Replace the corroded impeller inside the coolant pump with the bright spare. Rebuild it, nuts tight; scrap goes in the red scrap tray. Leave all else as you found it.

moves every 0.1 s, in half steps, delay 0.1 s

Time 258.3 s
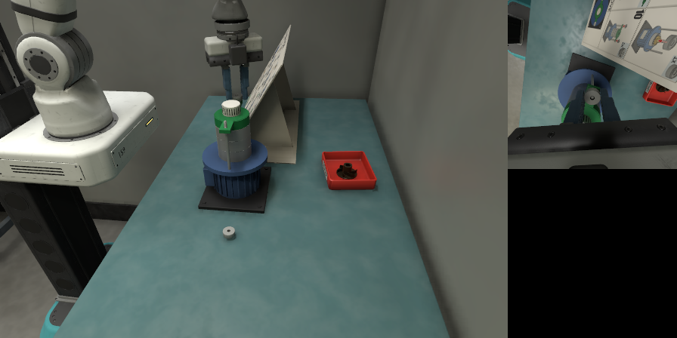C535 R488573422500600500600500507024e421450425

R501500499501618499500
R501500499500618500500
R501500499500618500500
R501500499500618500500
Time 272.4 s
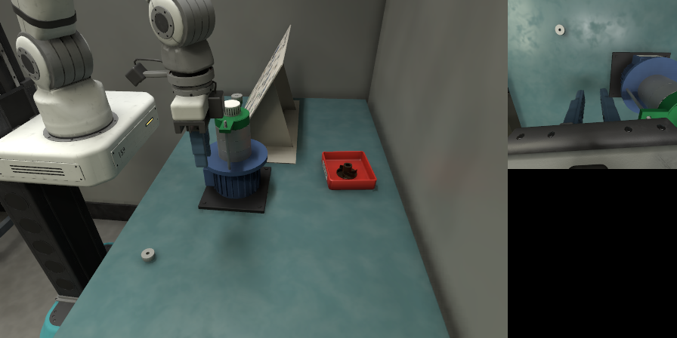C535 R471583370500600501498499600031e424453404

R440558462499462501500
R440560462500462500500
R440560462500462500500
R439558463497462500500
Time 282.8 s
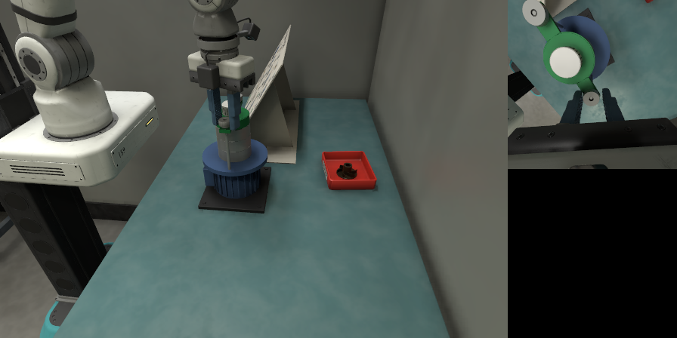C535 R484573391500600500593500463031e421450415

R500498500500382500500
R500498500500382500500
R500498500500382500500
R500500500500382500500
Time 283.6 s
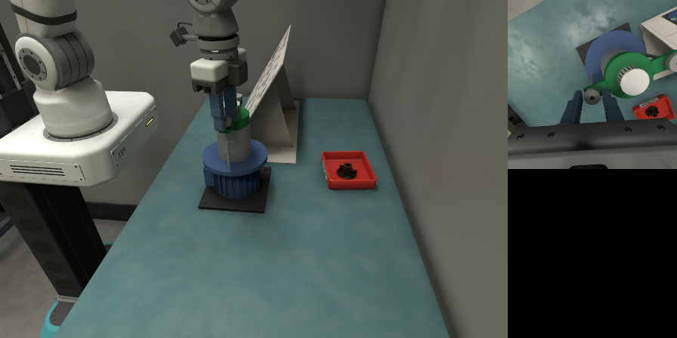C535 R484573391500600500527500596031e421450416

R500498500500382500500
R499500499500382500500
R499500501500382500500
R500500500500382500500
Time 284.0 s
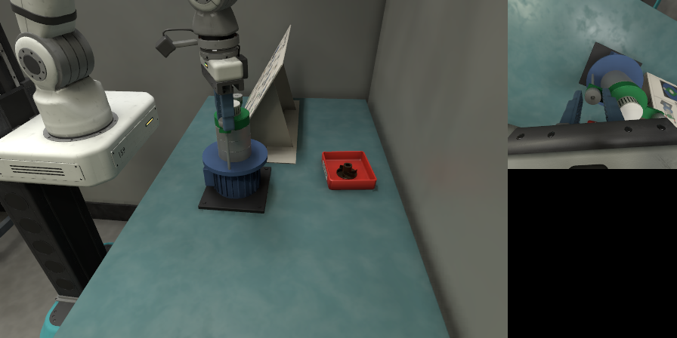C535 R483573391500600500447500585031e421450416

R500498500500382500500
R500498500500384500500
R500498500499384499500
R500498500499382499500
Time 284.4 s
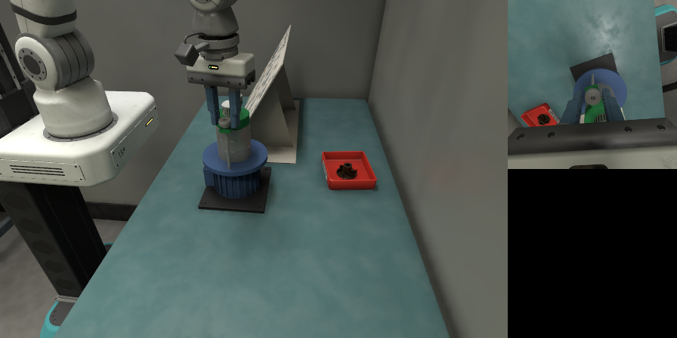C535 R484572391500600500402500519031e420450416

R499498501500382500500
R500500500500390500500
R500500500500428500500
hold
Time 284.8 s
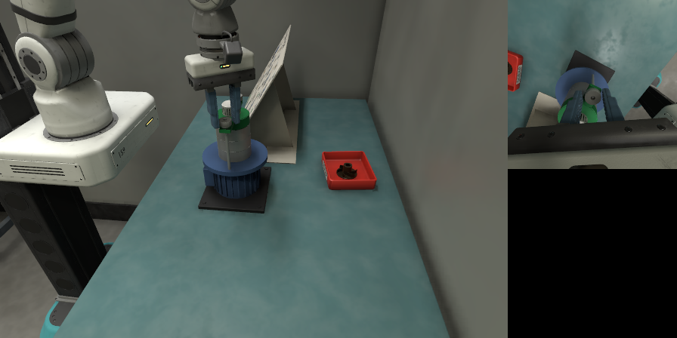C535 R484572391500600500414500449031e420450416

hold
R500500500500500500469
hold
hold
hold
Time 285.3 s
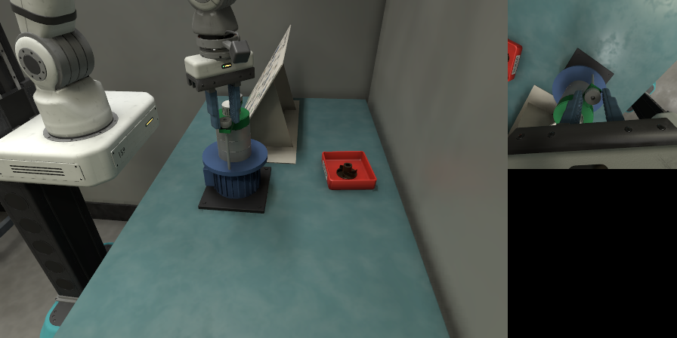C535 R483572391500600500415500447025e420450416

hold
hold
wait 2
R500500500500546500500
R500500500500594500500
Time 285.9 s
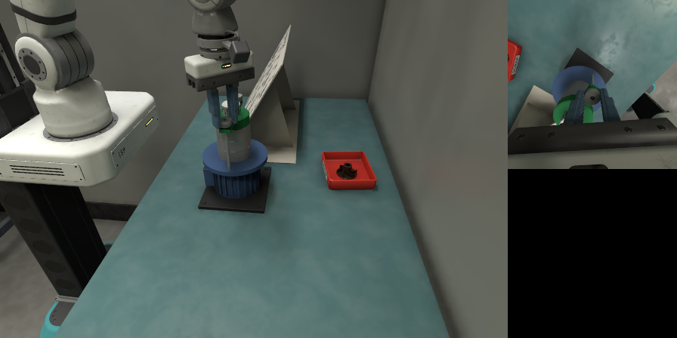C535 R483572391500600500410500457024e420450416

R500500500500616500500
R500500500500616500500
R500500500500618500500
R500500500500618500500
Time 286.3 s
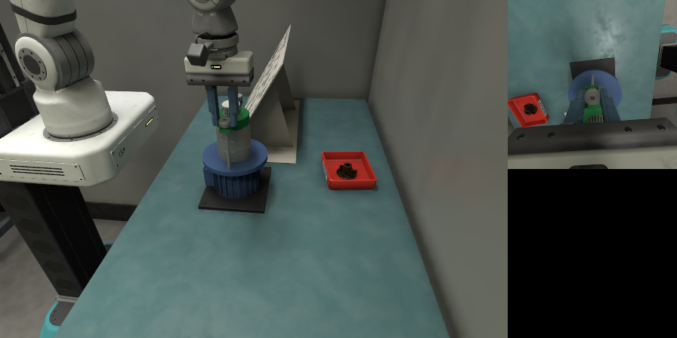C535 R483572391500600500407500537024e420450416

R500500500500618500500
R500500500500618500500
R500500500500618500500
R500500500500618500500
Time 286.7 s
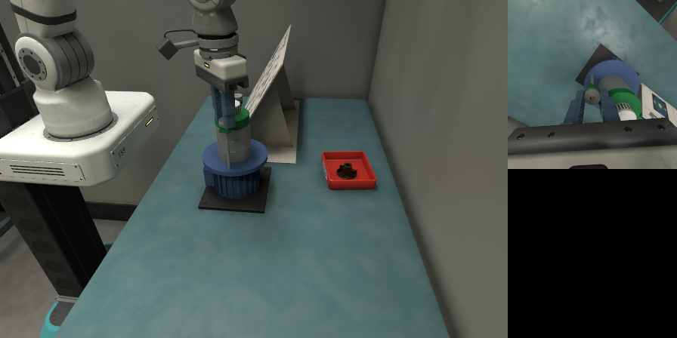C535 R483572391500600500465500594024e420450416

R501500499500618500500
R501500499500618500500
R501500499500616500500
R501500499500616500500
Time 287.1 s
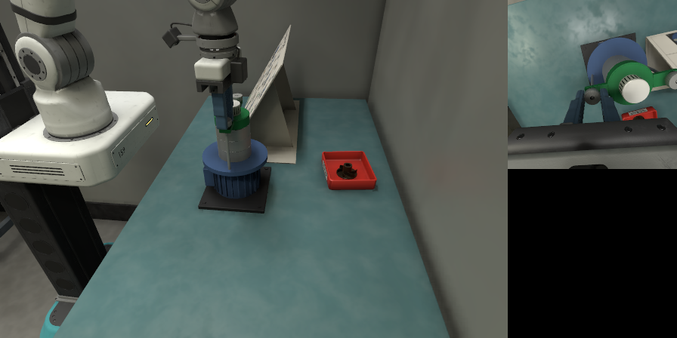C535 R483572391500600500546500589024e420450416

R501500499500618500500
R501500499500618500500
R501500499500618500500
R501500499500618500500
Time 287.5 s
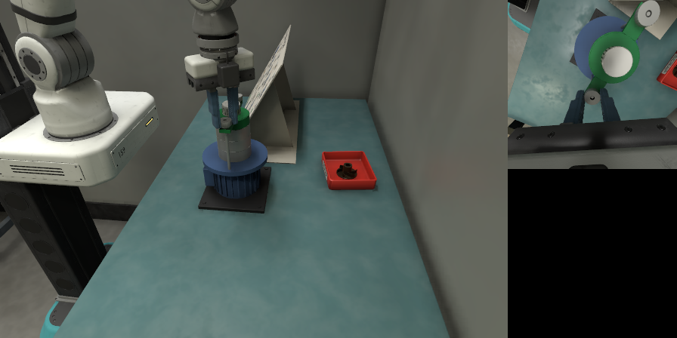C535 R483572391499600500596500526024e420450416

R501500499499618499500
R501500499499618499500
R501500499500618500500
R501500499501618499500
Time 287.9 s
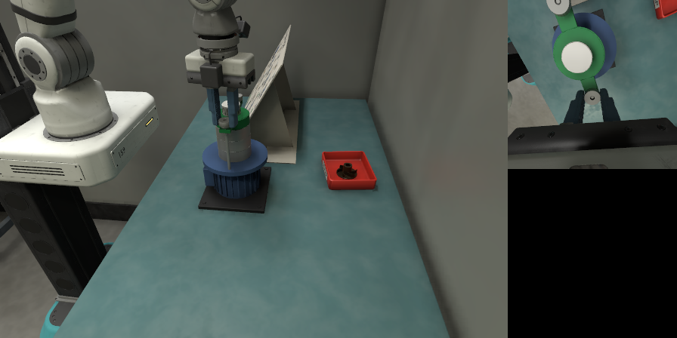C535 R483573391499600500584501446024e421450416

R501500499499618499500
R500500500499618499500
R500500500500618500500
R500500500500610500510
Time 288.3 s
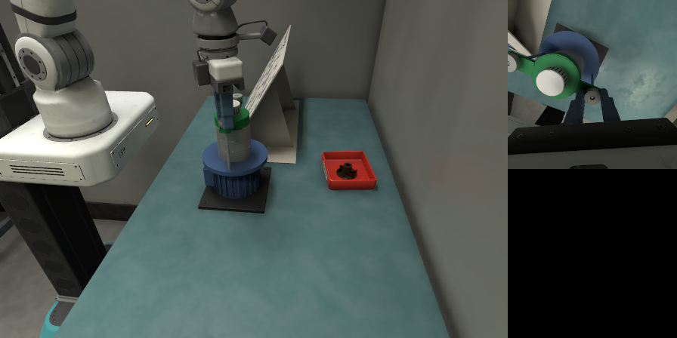C535 R483573391500600500516500401024e420450416

R500500500500570500507
R500500500500528500500
hold
hold
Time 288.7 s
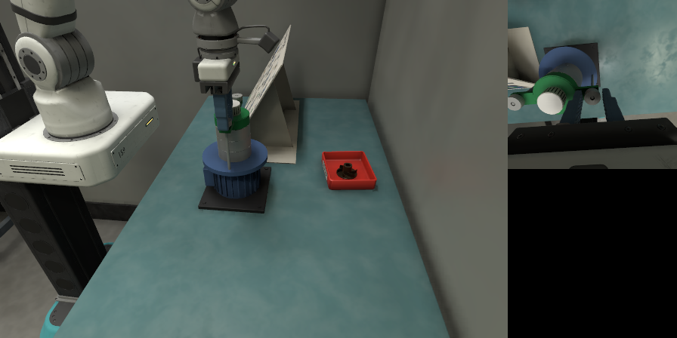C535 R483573391500600500485500401031e420450416

hold
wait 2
R500500500500454500500
R500500500500408500500
R500500500500384500500
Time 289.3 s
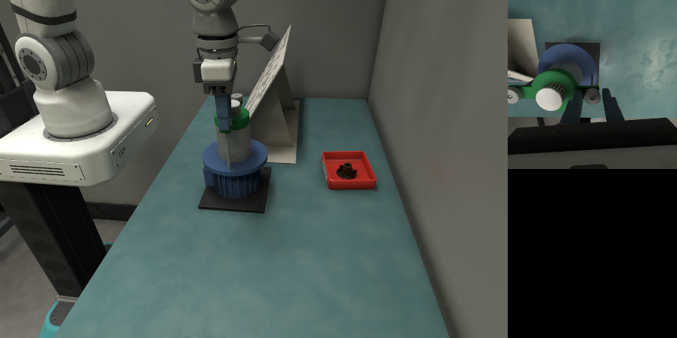C535 R483573391500600500516500401031e421450416

R500498500500382500500
R500498500500382500500
R500500500500382500500
R500500500500382500500
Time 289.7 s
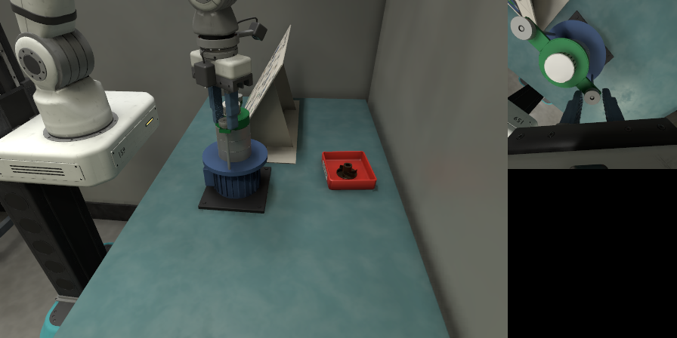C535 R484573391500600500584500445031e420450416

R500500500500382500500
R500500500500384500500
R500500500500384500500
R500500500500382500500
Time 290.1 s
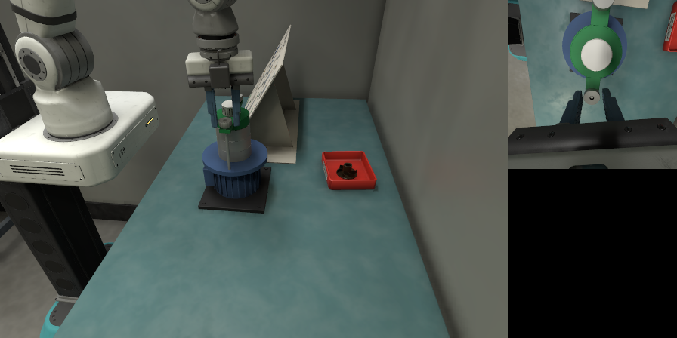C535 R484573391500600500597500525031e420450416

R499500499500382500500
R499500499500382500500
R500500500500382500500
R500498500500382500500
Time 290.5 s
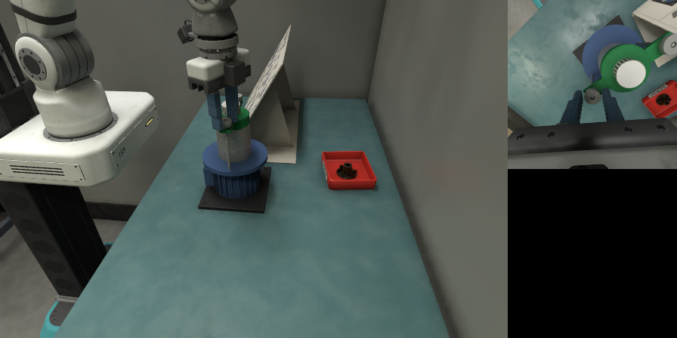C535 R483573391500600500546500589031e420450416

R500498500499384501500
R500500500499384501500
R500500500500382500500
R500500500500382500500
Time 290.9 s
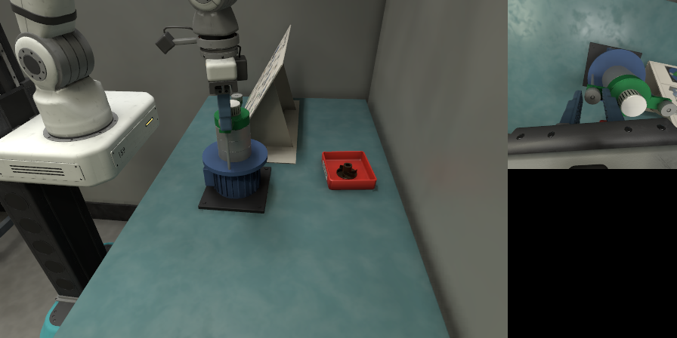C535 R484573391500600500466500594031e421450416

R500500500500382500500
R499500501500382500500
R500500500500382500500
R500498500499384499500
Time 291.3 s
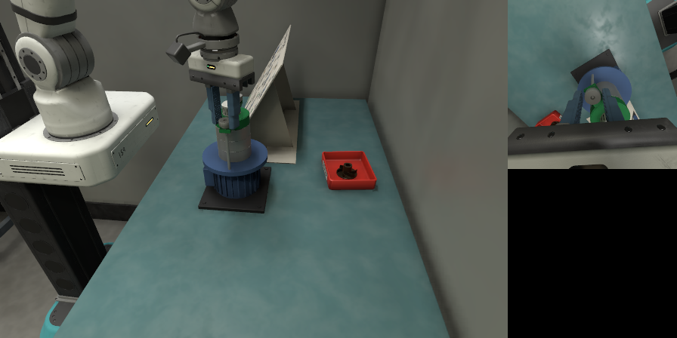C535 R483573391500600500407500538031e420450416

R500500500500384500500
R500500500500382500500
R500500500500390500500
R500498500500428500500
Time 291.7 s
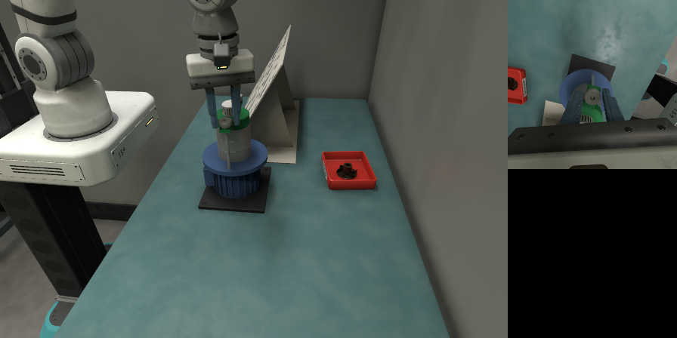C535 R484573391500600500409500459031e420450416

hold
hold
R500500500500500500469
hold
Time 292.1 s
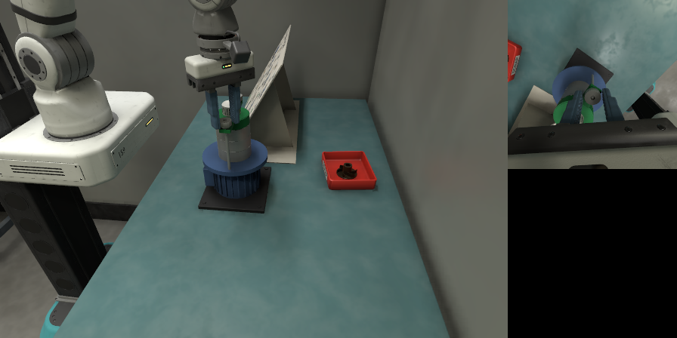C535 R483572391500600500415500447029e420450416

hold
hold
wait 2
R500500500500546500500
R500500500500594500500
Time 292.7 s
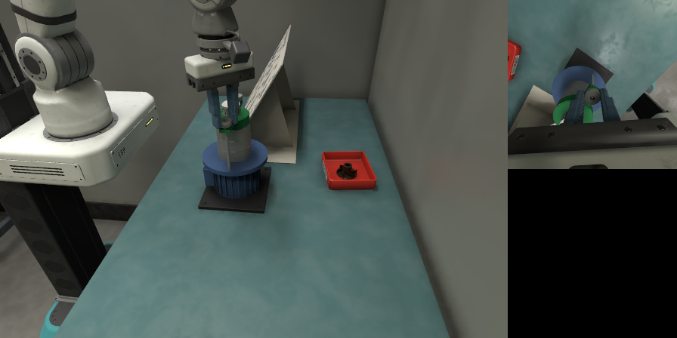C535 R483572391500600500414500449024e420450416

R500500500500616500500
R500500500500616500500
R500500500500618500500
R500500500500618500500
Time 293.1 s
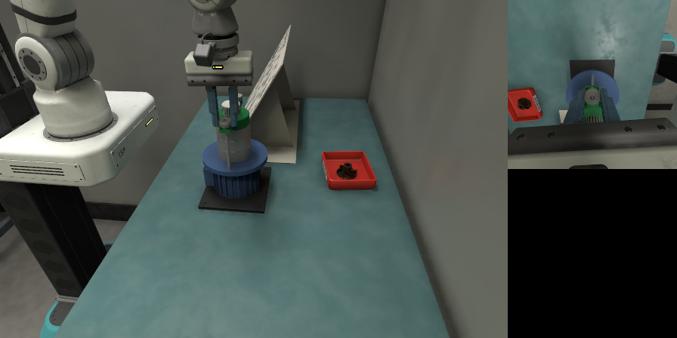C535 R483572391500600500404499527024e420450416

R500500500499618499500
R500500500499618499500
R500500500500618500500
R501500499500618500500
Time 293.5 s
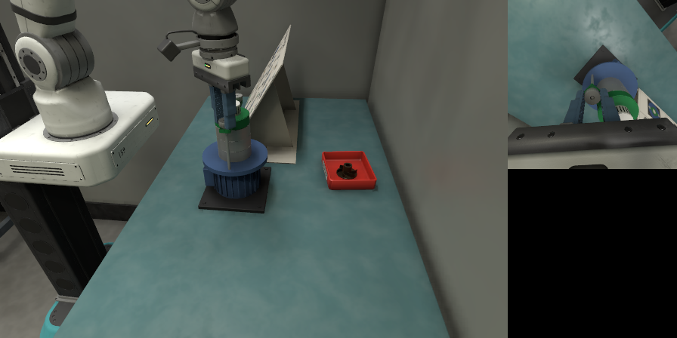C535 R483573391500600500455500590024e420450416

R501500499500618500500
R501500499500618500500
R501500499500616500500
R501500499500616500500
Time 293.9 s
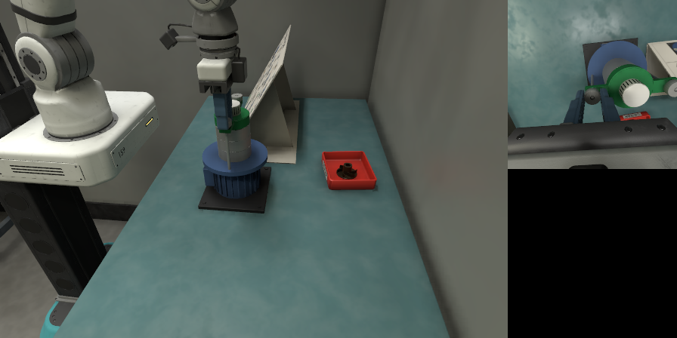C535 R483573391500600500536500593024e420450416

R501500499500618500500
R501500499500618500500
R501500499500618500500
R501500499500618500500
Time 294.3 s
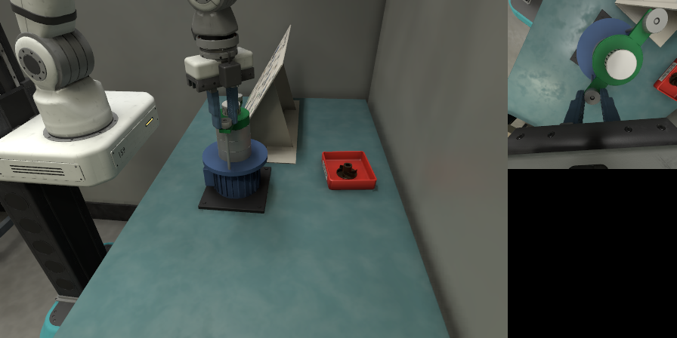C535 R483573391500600500593500536024e420450416

R501500499500618500500
R501500499500618500500
R501500499500618500500
R501500499500618500500
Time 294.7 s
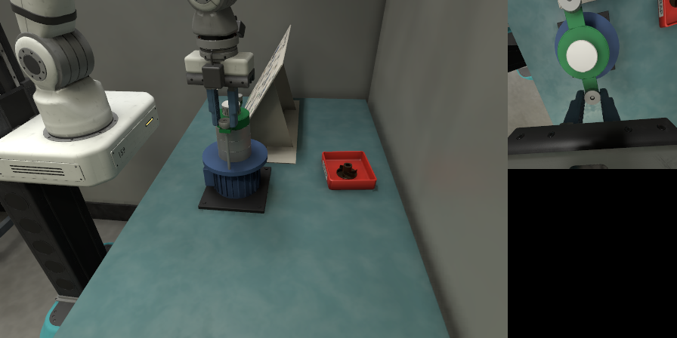C535 R483573391500600500589500455024e420450416

R501500499500618500500
R500500500500618500500
R500500500500618500500
R500500500500610500510
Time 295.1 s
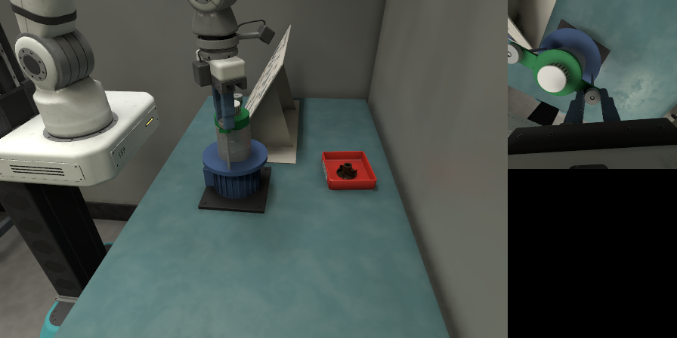C535 R483573391500600500527500404024e420450416

R500500500500570500507
R500500500500528500500
hold
hold
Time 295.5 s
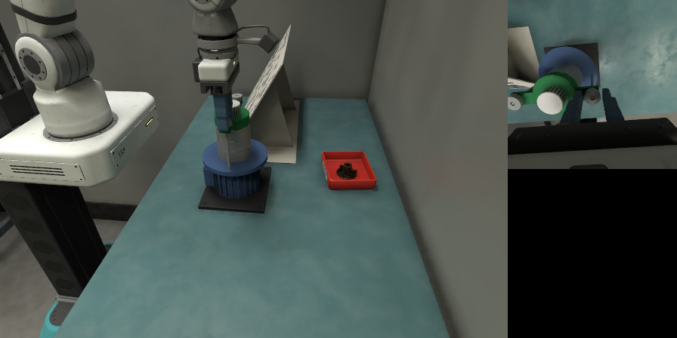C535 R483573391500600500485500401031e420450416

hold
R500500500500454500500
R500500500500408500500
R500500500500384500500
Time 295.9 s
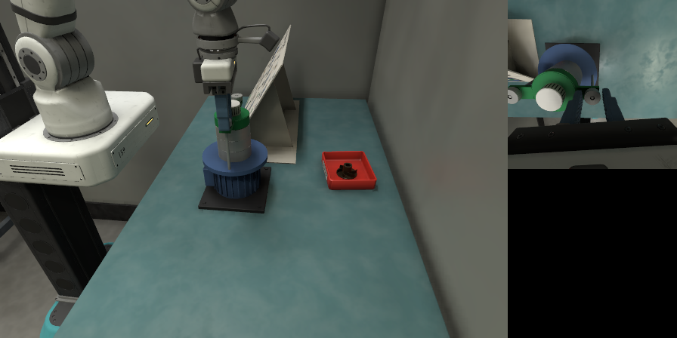C535 R483573391500600500516500401031e421450416

R500500500500382500500
R500500500500382500500
R500500500500382500500
R500500500500382500500
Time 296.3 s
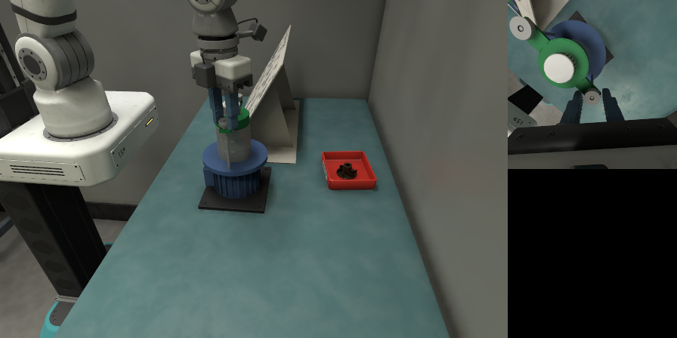C535 R484573391500600500584500445031e421450416

R500500500500382500500
R499500499500384500500
R499500499500384500500
R500498500500382500500
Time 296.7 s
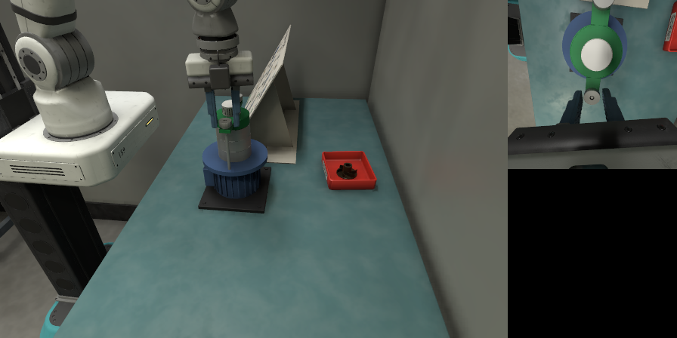C535 R483573391500600500597500525031e421450416

R500498500500382500500
R500500500500382500500
R500500500500382500500
R500500500500382500500
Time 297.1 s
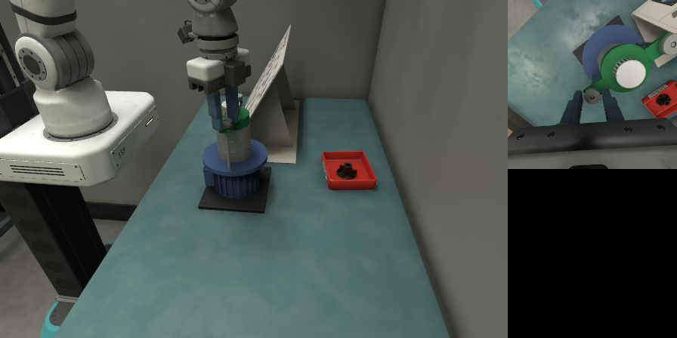C535 R483573391500600501547499589031e421450415

R500500500499384499500
R500500500499384499500
R500500500499382501500
R500500500499382501500
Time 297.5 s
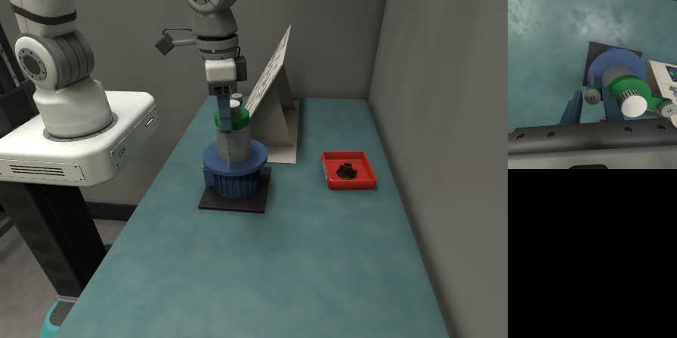C535 R483573391500600500466500594031e421450416

R500500500500382500500
R499498501500382500500
R500498500500382500500
R500500500500382500500
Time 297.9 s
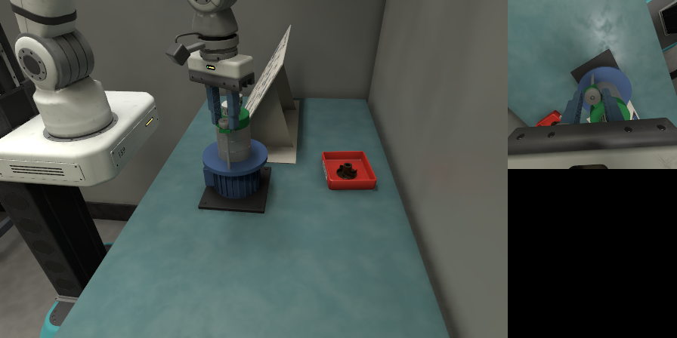C535 R483573391500600500407500538031e421450416

R500500500500384500500
R500500500499384499500
R500500500499390499500
R500500500500428500500
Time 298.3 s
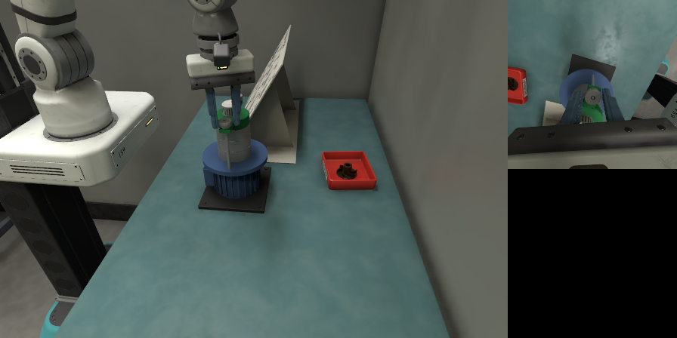C535 R484573391500600500409500459031e420450416

hold
R500500500500496500500
R499500499500500500469
hold
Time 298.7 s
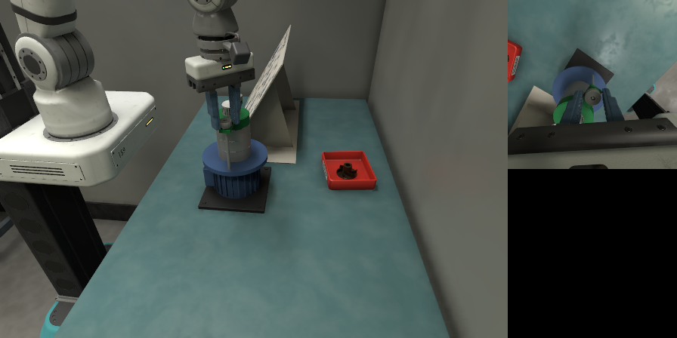C535 R483573391500600500415500447031e421450416

hold
hold
hold
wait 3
R499500501500544500500
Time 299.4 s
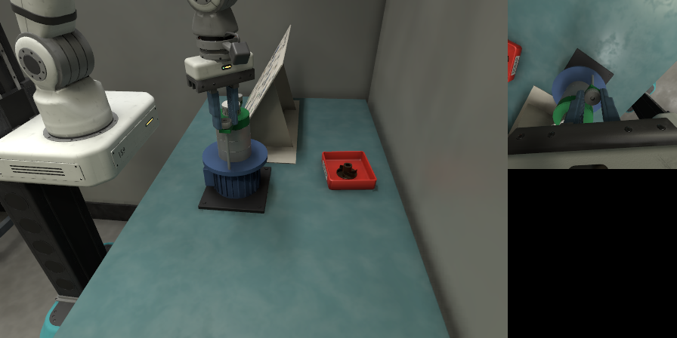C535 R483573391500600500415500448024e421450416

R499500501500588500500
R499500501500610500500
R501500501500612500500
R501500501500614500500
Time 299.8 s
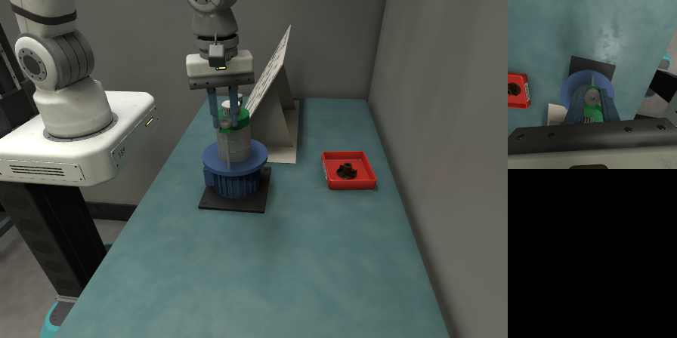C535 R483573391500600500400500503024e421450416

R501500501500614500500
R501500501500612500500
R501500501501612499500
R501500501501614499500
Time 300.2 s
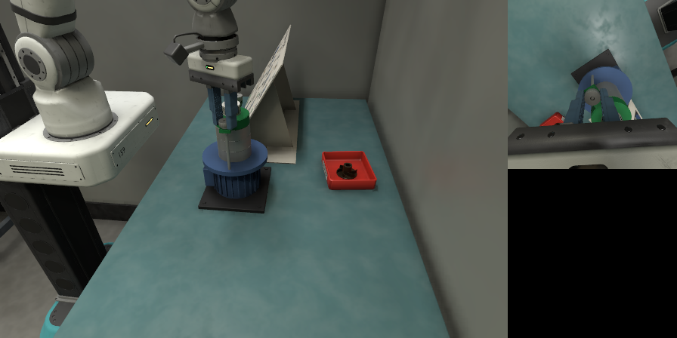C535 R483573391500600500433500574024e421450416

R503500500500614500500
R503500500500612500500
R503500500500612500500
R503500500501612499500
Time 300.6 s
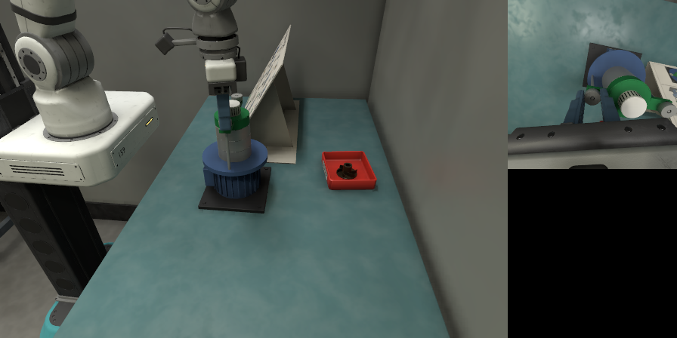C535 R483573391499600500506500600024e421450416

R503500500500614497500
R503500500499614499500
R501500499500612500500
R501500499501612499500
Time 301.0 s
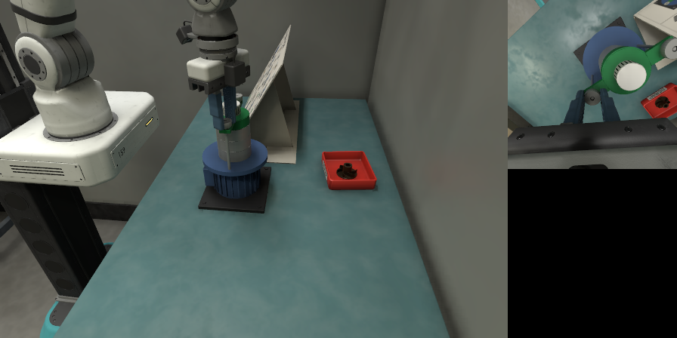C535 R483573391500600500576500565024e421450416

R501498499500614500500
R501500499500614500500
R501500499500608500500
R500498497500584500500
